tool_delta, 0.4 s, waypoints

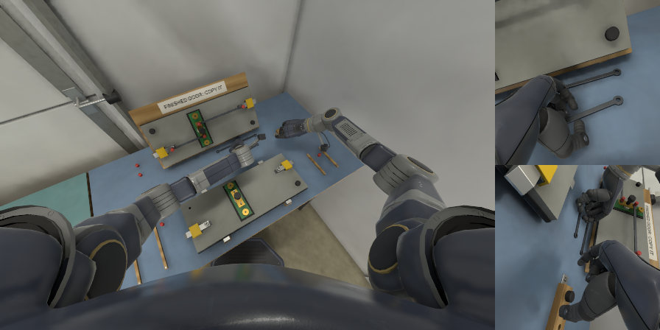R 185 639 537, -14 81 57, -97 0 -25, 49, tips 15 3 125, 15 91 125, 6 44 74, -10 40 66, -21 39 60. L -8 694 473, 31 92 22, 59 0 -81, 8, tips 17 -31 106, 18 -64 108, 6 -43 74, -10 -40 66, -22 -39 59. Base. Head 0 60. Camera 692, 0 87 50, 100 0 0

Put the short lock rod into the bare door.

R501499500500501501501t501500500m500500500r500500499l500500500 L498500504500500500499t500498500i500503500m500500500r500500499l500500500 B500500500 E500499
